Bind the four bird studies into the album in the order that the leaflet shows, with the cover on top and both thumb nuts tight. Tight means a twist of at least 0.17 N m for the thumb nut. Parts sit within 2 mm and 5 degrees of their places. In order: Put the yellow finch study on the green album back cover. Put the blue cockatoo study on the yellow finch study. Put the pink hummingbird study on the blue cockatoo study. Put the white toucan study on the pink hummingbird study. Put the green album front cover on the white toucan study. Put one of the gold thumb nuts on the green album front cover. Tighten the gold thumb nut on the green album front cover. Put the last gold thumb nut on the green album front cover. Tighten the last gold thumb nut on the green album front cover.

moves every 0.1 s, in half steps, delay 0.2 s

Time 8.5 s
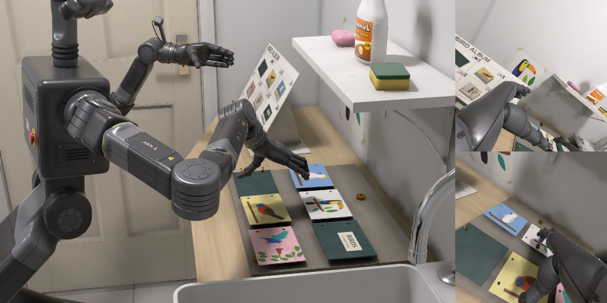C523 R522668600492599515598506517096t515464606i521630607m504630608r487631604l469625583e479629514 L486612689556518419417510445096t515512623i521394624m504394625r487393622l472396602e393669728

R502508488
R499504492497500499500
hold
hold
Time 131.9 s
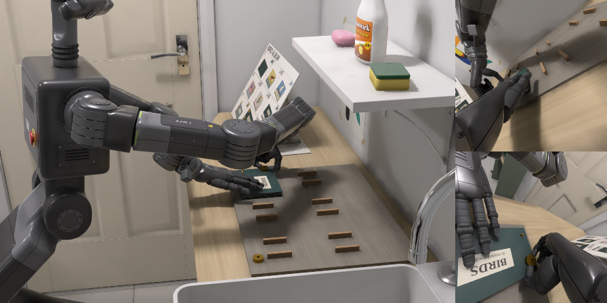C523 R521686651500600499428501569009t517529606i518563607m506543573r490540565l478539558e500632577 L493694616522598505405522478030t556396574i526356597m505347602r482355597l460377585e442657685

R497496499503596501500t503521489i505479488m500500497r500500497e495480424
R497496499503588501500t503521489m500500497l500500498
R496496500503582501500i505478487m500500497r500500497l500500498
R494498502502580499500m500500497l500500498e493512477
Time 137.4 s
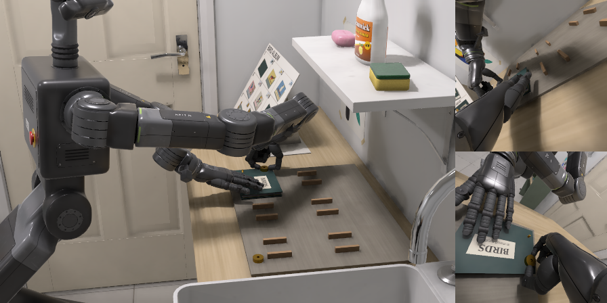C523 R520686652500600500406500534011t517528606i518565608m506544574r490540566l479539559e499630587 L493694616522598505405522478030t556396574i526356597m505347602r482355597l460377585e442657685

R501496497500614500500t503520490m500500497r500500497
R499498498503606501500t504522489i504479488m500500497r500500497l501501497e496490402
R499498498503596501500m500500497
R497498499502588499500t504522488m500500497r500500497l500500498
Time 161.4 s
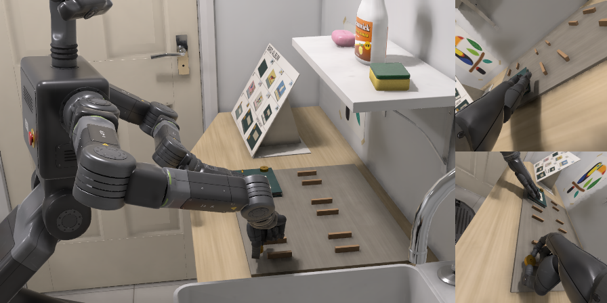C523 R511683541500600500526500597009t518530607i518563608m506545563r490543556l478542551e441609490 L492694616521598505405522478030t556396574i526356597m504346602r482355597l460377585e442657686

R499474581500476500500
R497484603501464502500
R497490614501456502500
R497496623500450500500
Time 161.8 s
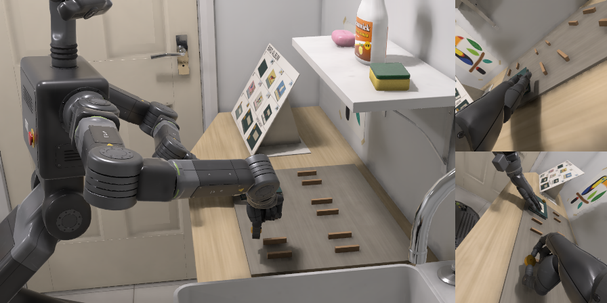C523 R510677551500600500516500599009t518530607i518563608m506545563r490543556l478542551e445610491 L492694615521598505405522478030t556396574i526356597m504346602r482355597l460377585e442657686

R497498623500450500500
R496500621500452500500
R496500621500454500500e597522572
R496498621500456500500
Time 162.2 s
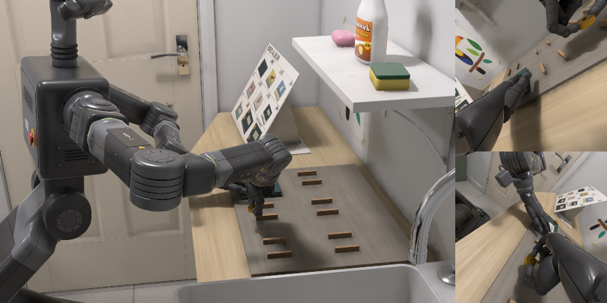C523 R510676577500600500479500598009t518530607i518563608m506545563r490543556l478542551e463616499 L492694616521598505405522478030t556396574i526356597m504346602r482355597l460377585e442657686

R496496621502458499500 Lm500525521
R494500622502460499500
R494500622500460500500
R496500621500460500500
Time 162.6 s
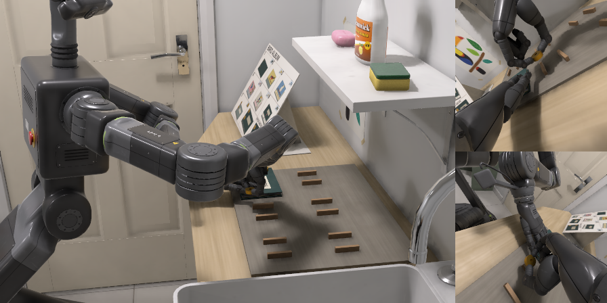C523 R509676601500600500450500587009t518530607i518563608m506545563r490543556l478542551e482620515 L492694616521598505405522478030t556396574i526356597m504346602r482355597l460377585e442657686

R496498621500460500500e560508624 Lm501525520
R494500622502458499500e551504633 Li501500500
R494500622501458497500 Lm501524520
R494504617499458498500 Lm501525520
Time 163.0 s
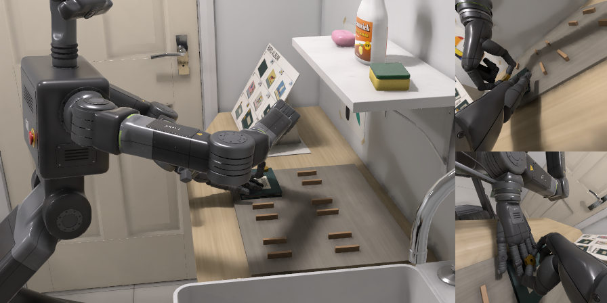C523 R508676622499600500430500572009t518530607i518563608m506545563r490543556l478542551e496624539 L492694615522598505405522478030t556396574i526356597m504346602r482355597l460377585e442657686

R495508608499460498500
R495514588502464499500
R495518567502470499500
R497518540500480500500 Lm500524519
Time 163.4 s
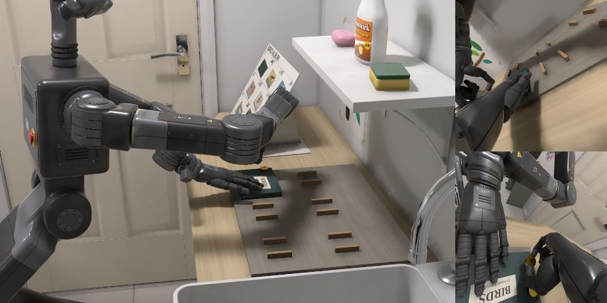C523 R507678648500600500411500545009t518530607i518563608m506545563r490543556l478542551e502626567 L493694616522597505405522478030t556396574i527356597m504347602r482355597l460377585e442657685

R498516520499490498500e497500534
R500510504
R500504500
hold
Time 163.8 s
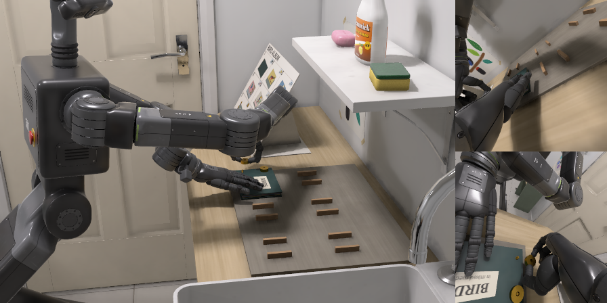C523 R506681655500600500406500534009t518530607i518563608m506545563r490543556l478542551e501627582 L493694616522597505405522478030t556396574i527356597m505347602r482355597l460377585e442657685

R500500500
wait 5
R497498499
Lm501523519
hold
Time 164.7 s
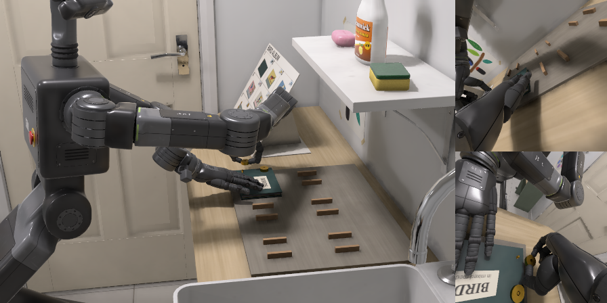C523 R507682655500600500406500534009t518530607i518563608m506545563r490543556l478542551e501627581 L493694616522598505405522478030t556396574i527356597m504347602r482355597l460377585e442657685

hold
R496500495
R494500492
R493500483
R492500480t499509496i502488493
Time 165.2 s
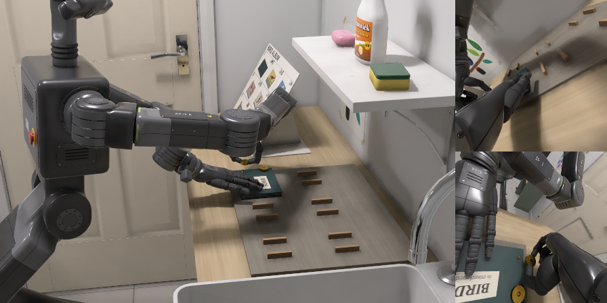C523 R506682655500600500406500534009t518530607i518563608m506545563r490543556l478542551e501627581 L493694616522598505405522478030t556396574i527356597m504347602r482355597l460377585e442657685

R491502478
R492504482
R495504489
hold
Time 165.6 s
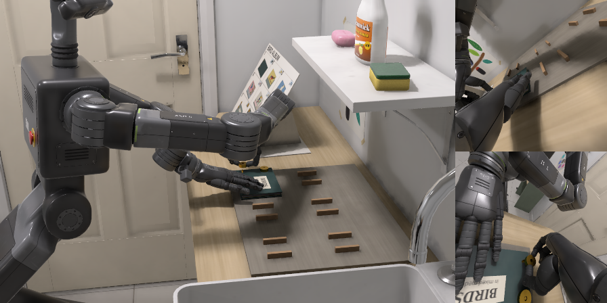C523 R505682651500600500406500534009t517530607i518563608m506545563r490543556l478542551e501628576 L493694616522598505405522478030t556396574i527356597m504347602r482355597l460377585e442657685

R497502499
R498504501
R500506500
R500506500
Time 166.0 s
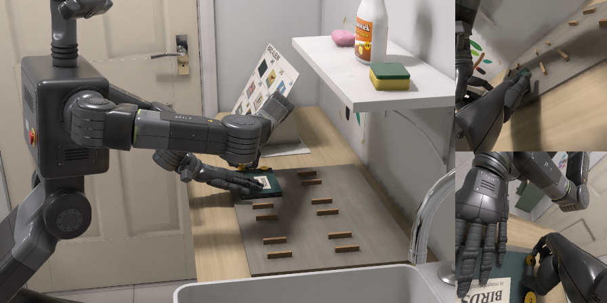C523 R504683649500600500406500534009t517530607i518563608m506545563r490543556l478542551e501628574 L493694616522598505405522478030t556396574i527356597m504347602r482355597l460377585e442657685

R498506501
R498506501
R498508501
hold
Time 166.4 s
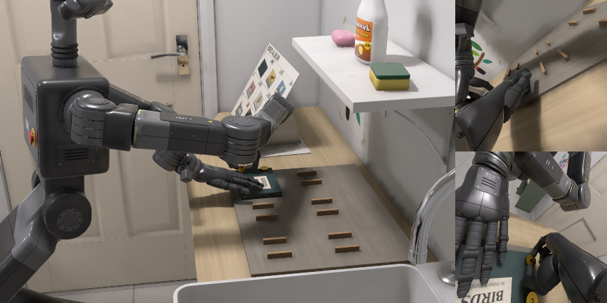C523 R504684649500600500406500534010t517530607i518563608m506545563r490543556l478542551e501629574 L493694616522598505405522478030t556396574i527356597m504347602r482355597l460377585e442657685

Lm501522519
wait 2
R498502501500504500500t501515492i503483490r500500501
R500502500500516500500t502521489i504479486
R499502498498542501500i503479486e502498458 Lm500523520
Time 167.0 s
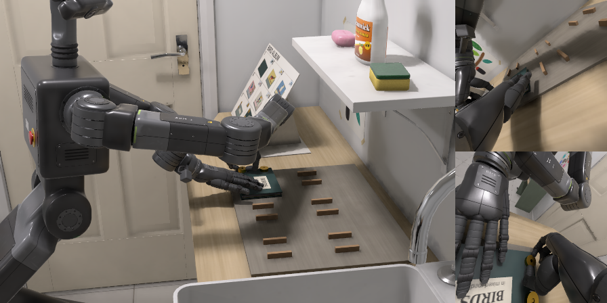C523 R504685650500600500406500534010t517529607i518563607m506545563r490543556l478542551e501629575 L492694616521598505405522478030t556396574i527356597m505346601r482355597l460377585e442657685

R498502496498570501500t503523488i499478486r500500499
R501502497500594500500
R502502499502606499500e494484407
R502502499503602501500e494466422
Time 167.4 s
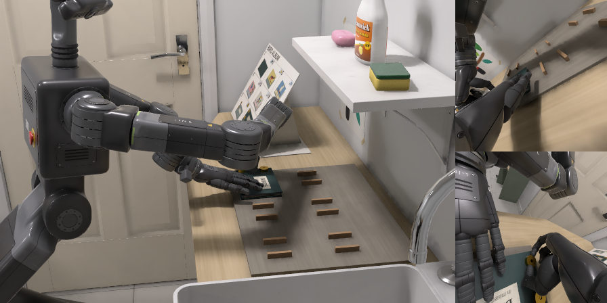C523 R504685649500600499423501564009t516529607i519563608m506545563r490543556l478542551e501629567 L492694615522598505405522478030t556396574i527356596m504346601r482355597l460377585e442657685

R501502497503588501500
R499502498501580502500
R499502498500574500500e498462475 Lm501523519
R499502498500572500500
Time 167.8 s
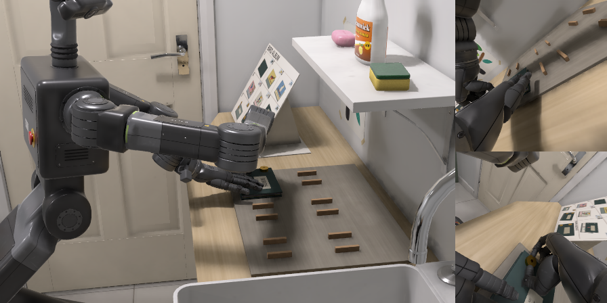C523 R505685649500600500479500598010t517529607i518563608m506545563r490543556l478542551e500624552 L492694615521598505405522478030t556396574i527356597m504346602r482355597l460377585e442657685

R498502496498570501500
R497502497498572501500
R497502497498584501500
R497502497500594500500
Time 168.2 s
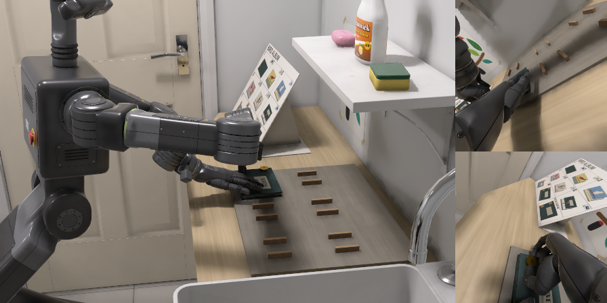C523 R505685649500600500522500598009t517530607i518563608m506545563r490543556l478542551e500619549 L493694616521598505405522478030t556396574i527356597m504346602r482355597l460377585e442657685

R495502498500604500500e508532555 Lm501523519
R495502498500614500500
R495502498497620499500e507530601
R496502500497616499500
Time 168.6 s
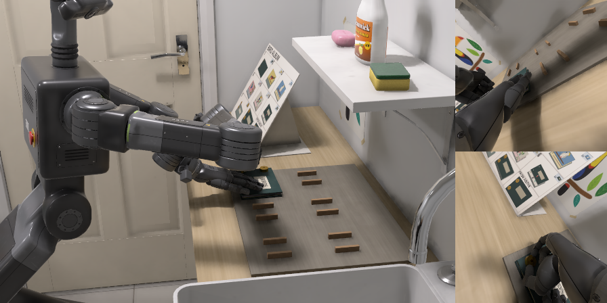C523 R505685648499600501581500559009t517530607i518563608m506545563r490543556l478542551e501624554 L493694615522598505405522478030t556396574i527356597m504346602r482355597l460377585e442657685

R494502500497588499500
R496500500498546501500 Lm500523519
hold
hold
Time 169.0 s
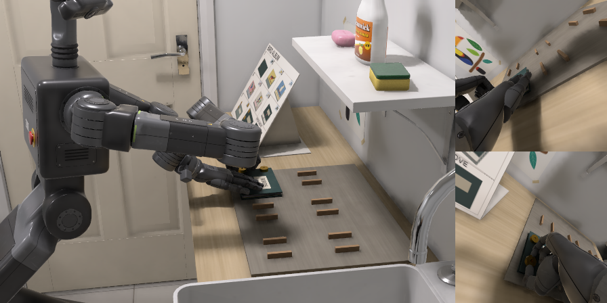C523 R504685648500600501600500494009t517530607i518563608m506545563r490543556l478542551e501631572 L493694616522598505405522478030t556396574i527356597m505347602r482355597l460377585e442657685

hold
R496502502500496500500t501512494i502487493
R498500501500486500500t499500500i500499500
R498500501500456500500t500499500i500501500e504480464
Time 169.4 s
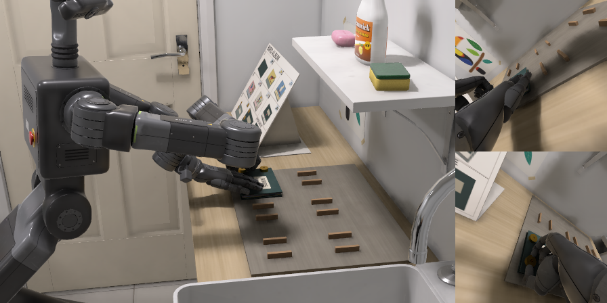C523 R504685648500600500600500492009t517530607i518563608m506545563r490543556l478542551e501631574 L493694615522598505405522478030t556396574i527356597m504347602r482355597l460377585e442657685

R501498502498422501500t499498500i500502500
R501498502500396500500t500497501i500502500
R501496502500384500500t500497500i500502500e494468403
R501496502502386499500t500494499i500505499m500499504r500498504l501498502
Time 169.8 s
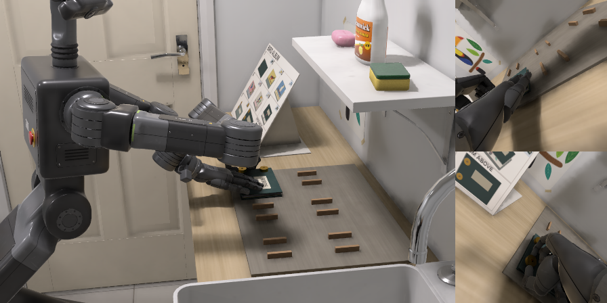C523 R504685648500600500596501528012t517528607i518565609m506545563r490543556l478542551e501628567 L493694616521598505405522478030t556396574i527356597m504347602r482355597l460377585e442657685

R502496504502396499500t500497499i500505499m500500506l500499502e493456442
R502498504503408501500i499503499m500500506r500498507l501498505
R504496505503420501500m500500506l500499503 Lm501524519
R503498503503426501500m500499505l501498504
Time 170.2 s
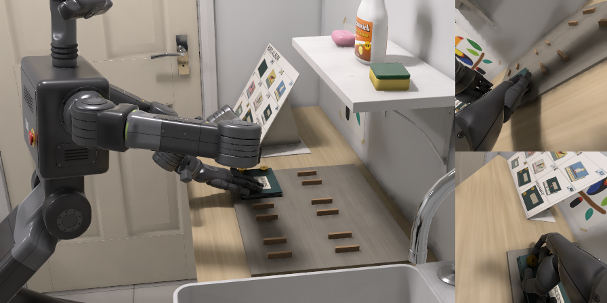C523 R504685648500600499550501586019t517523607i518570608m506545567r490541559l478541553e500621551 L493694615521598505405522478030t556396574i527356597m504346602r482355597l460377585e442657685

R503498503500430500500i500499500m500499504r500500502l501499503
R502496504500430500500r500500502
R500498504502430499500m500500501r500500502l500500502 Lm501524520
R498500505502428499500r500500502e500556522
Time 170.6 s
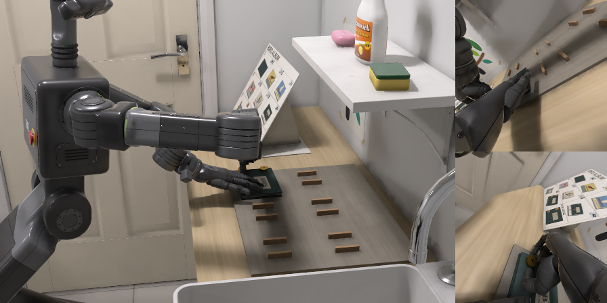C523 R505685648500600499501501600018t517523607i517570608m506544573r490541564l479539557e500616550 L493694615521598505405522478030t556396574i527356597m504347602r482355597l460377585e442657685

R498500505500418500500l500500501e499574539 Lm500524520
R496502502498398501500 Lm500524520
R496502502500386500500
R497502503500388500500
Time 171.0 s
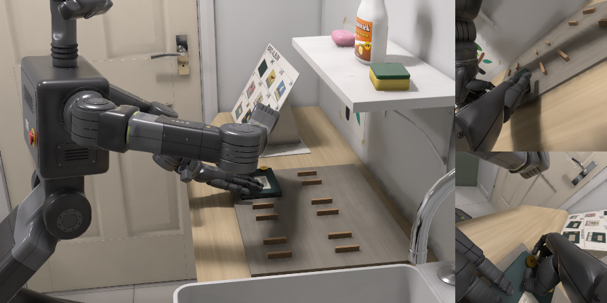C523 R504685649500600500450501586018t517524607i517570608m506544574r490541566l479539559e500625555 L493694615521598505405522478030t556396574i527356597m504347602r482355597l460377585e442657685

R497500503500414500500
R499498503500454500500
hold
hold
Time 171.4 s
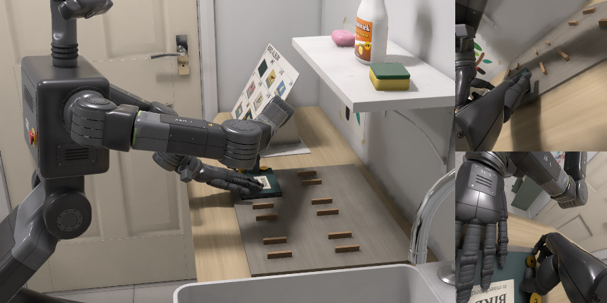C523 R504685649499600501407499536018t517524607i517570608m506544574r490541566l479539559e501630572 L493694616521598505405522478030t556396574i527356597m505347602r482355597l460377585e442657685

hold
R498500501t500502500i500498500
Rt500505500i500495500
R500500500
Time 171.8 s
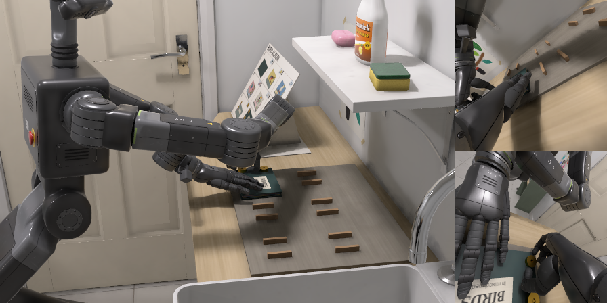C523 R504685649500600501406500534018t517524607i517570608m506544574r490541566l479539559e501630574 L493694615521598505405522478030t556396574i527356597m504347602r482355597l460377585e442657685

R500500500500508500500i500495500
R500500500500534500500t500498499i501495500e503494466
R500500500500566500500i501495500
R501498497498594501500t501507497i501494497m500500499r500500499
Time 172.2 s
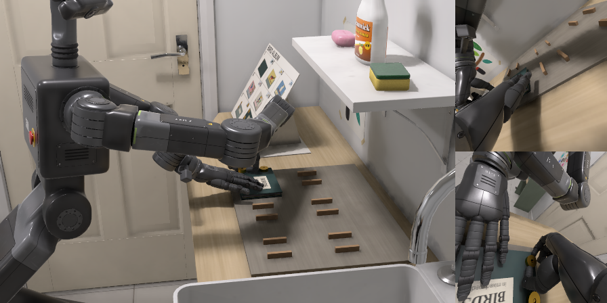C523 R504685649500600500407500538012t517527607i518565608m506544574r490541566l479539559e501630574 L493694616521598505405522478030t556396574i527356597m504347602r482355597l460377585e442657685

R504498498500608500500t502516494i503487492m500500497r500500497l500501498e493486405
R504498498502606499500t503523490i504482487l501500497e494468418
R502496499502592499500t502520491m500500497r500500497 Lm501523520
R499498498503582501500t502522489i503478486m500500497r500500497l501501497 Lm501523520
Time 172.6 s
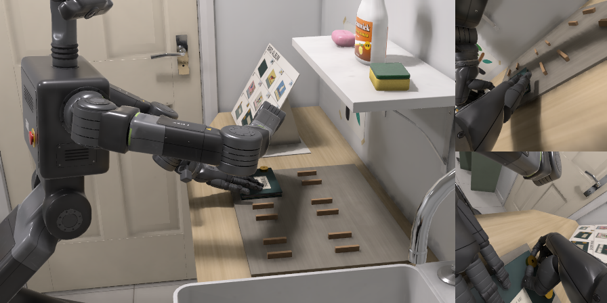C523 R504686649500600499449501586010t517529606i519563608m506544572r490541564l479539558e501629559 L493694615521598505405522478030t556396574i527356597m504347602r482355597l460377585e442657685

R500498500501578502500m500500497r500500497l501500498e497468471
R500498500500574500500m500500497r500500497l500500498
R497500499500572500500m500500497r500500497l500500498
R497500499500572500500
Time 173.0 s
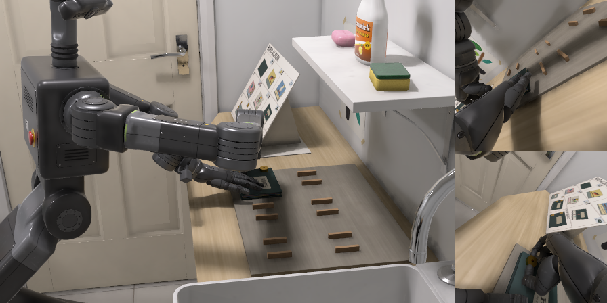C523 R505685649500600499503501600009t517530606i518563608m506544568r490541561l480539555e500622549 L493694615521598505405522478030t556396574i527356597m504346602r482355597l460377585e442657685

R497500499500582500500m500500497r500501497l500501498
R497500499500592500500e505526533
R497500499500604500500
R497500499498614501500m500501498r499501499l500501499e508530583 Lm500523520
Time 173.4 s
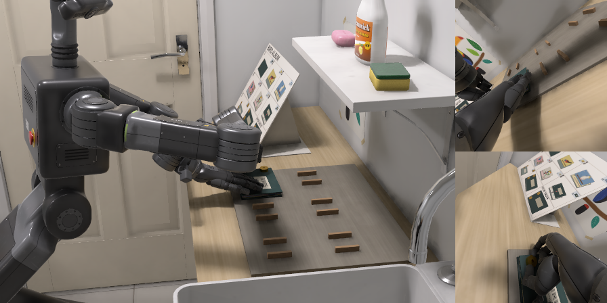C523 R505685648500600500554500584009t517530607i518563609m506544565r490541558l479540552e500623549 L493694615521598505405522478030t556396574i527356597m505346602r482355597l460377585e442657685

R497500499498620501500
R496500502498616501500e500530606
R496500500498590501500r500501499l500501500 Lm500522519
R496500502498546501500
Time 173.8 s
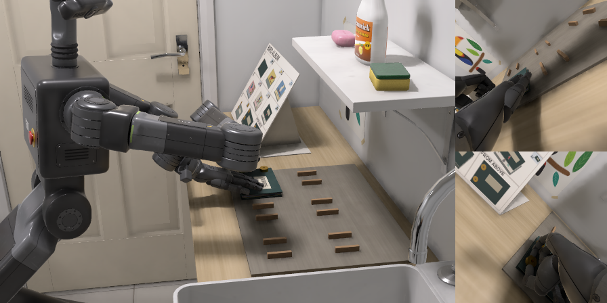C523 R504685648500600501598500522009t517530607i518563609m506545563r490542557l478541551e501629563 L492694615521598505405522478030t556396574i527356597m504346602r482355597l460377585e442657685

hold
R497500499498502501500
Rt502517491i503480488r500501499l500500499
Rt502511495i502486493m500500499
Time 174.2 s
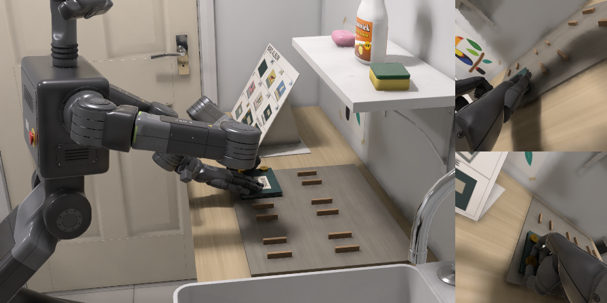C523 R504685648500600501600500492009t517530607i518563609m506545563r490543556l478542551e500632574 L492694615521598505405522478030t556396574i527356597m504346601r482355597l460377585e442657685

R498500501498496501500t500504498i500495498m500500499l500501500
R498500501498488501500t499499500i499500500m500500501r500499501l500500501 Lm500523519
R499498503500456500500i500501500m500500501 Lm501522518
R501498502500422500500t499497500i500502500e505474429
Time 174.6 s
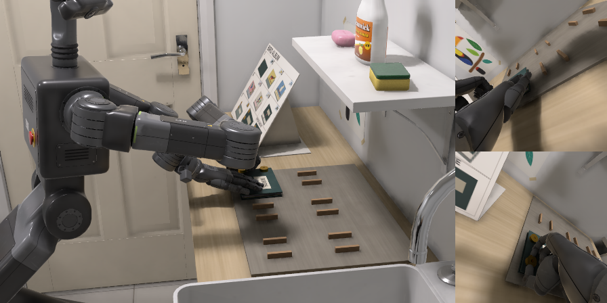C523 R504685648500600500600500494009t517530607i518563609m506545562r490543555l478542550e500632574 L492694615521598505405522478030t556396574i527356597m504346601r482355597l460377585e442657685

R502496499500396500500t499497501i500502500 Lm500523518
R500496500500384500500t499494500i499506499m500499502r500500501l501500501 Lm500523519
R501496502503390501500t500494501i499505499m500499505r500499502l500500501e493468414
R502496504503398501500t500498499i499503499m500498507r500498506l501497504e494454440 Lm500524519
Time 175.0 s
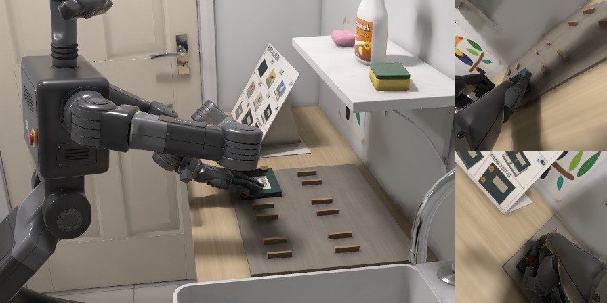C523 R504685648500600499588500548014t516527607i518566609m506545563r490542557l478542551e501628562 L493694616521598505405522478030t556396574i527356597m505347601r482355597l460377585e442657685

R503498503503406501500t501500499m500499507r500499504l501497504 Lm500524520
R503496503502418499500t501502499m500500506l501498505
R503498503502426499500r500500502 Lm500524520
R502498504501430502500m500501503l500501503
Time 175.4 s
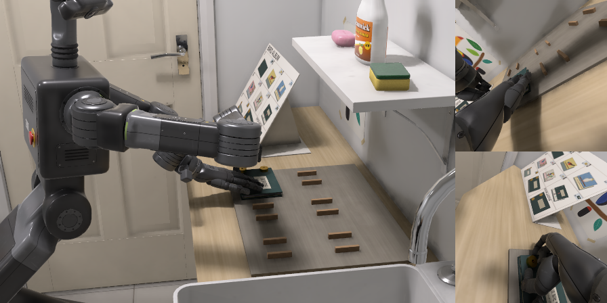C523 R504685648500600499543501590019t516523607i517570608m506543570r490541561l478539555e500620550 L493694615521598505405522478030t556396574i527356597m504347602r482355597l460377585e442657685

R502498504501430502500r500500502l500500502
R500496504502428499500r500500502e501538517
R499498503502426499500r500500502e498564522
R499500503500416500500r500500502e496580543
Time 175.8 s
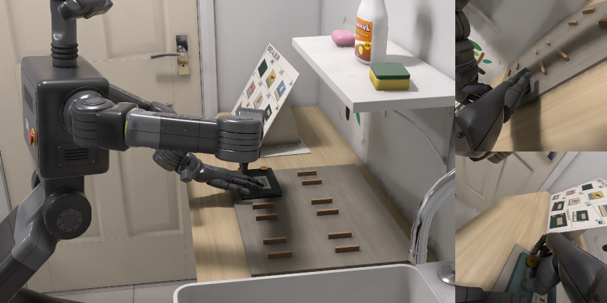C523 R505685649500600499488501599018t517524606i517570608m506544574r490541564l478539559e500618550 L493694615521598505405522478030t556396574i527356597m504347602r482355597l460377585e442657685

R499502503500398500500 Lm501524520
R497502503500388500500
R495502504500390500500
R496502502500418500500
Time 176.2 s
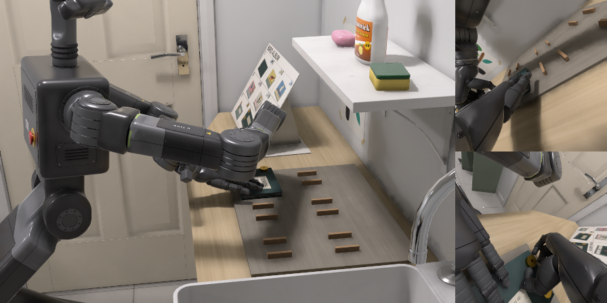C523 R504685649500600500432500573018t517524606i517570608m506544574r490541566l478539559e500631559 L493694615521598505405522478030t556396574i527356597m504347602r482355597l460377585e442657685

R498500501500458500500
R500498500497486499500 Lm500524521
R500498500
hold
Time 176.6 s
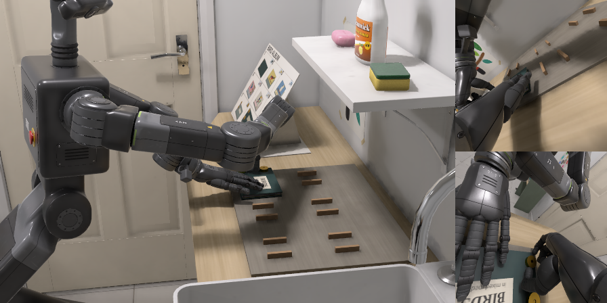C523 R504686649499600501406499534018t517524606i517570608m506544574r490541566l478539559e500633574 L493694616521598505405522478030t556396574i527356597m505346601r482355597l460377585e442657685

Lm500523520
Lm500522519
R501500502
R503500501
hold
Lm500522519
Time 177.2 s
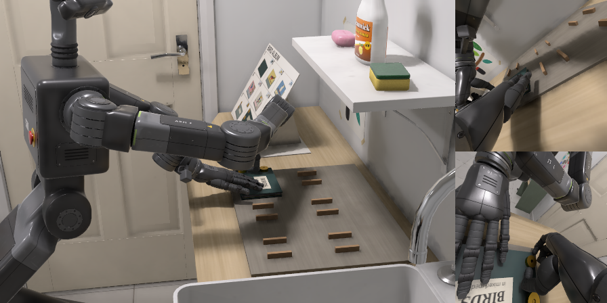C523 R504686649500600500406500533018t517524606i517570608m506544574r490541566l478539559e500632575 L492694615521598505405522478030t556396574i527356597m504346602r482355597l460377585e442657685

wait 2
Rt500505500i500495500
Lm500522518
R498500501500502500500i501495500
R498500501500508500500t500499500i501495500
R498498501500534500500t500497500i501495500 Lm500523519
